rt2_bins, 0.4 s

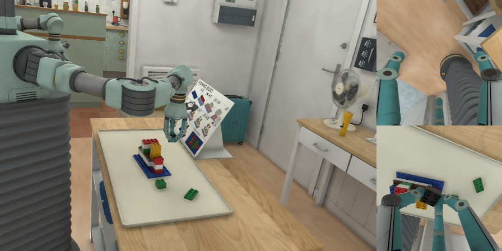R 405 -485 154, -1 0 -100, -65 -76 1, 18, tips 0 -40 146, 5 2 146, -5 1 147. L 417 407 230, 0 0 -100, 71 -71 0, 142, tips 0 82 147, 71 -41 147, -71 -41 147. Base. Camera -472 -1247 648, 73 58 -35, 65 -75 12

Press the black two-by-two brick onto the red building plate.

0 122 179 123 129 128 170 195 128 128 128 128 128 128 128 128 128 128 128 128 128 128 128 0 128 128 128 128 128 128 128 128 128 128 128 128
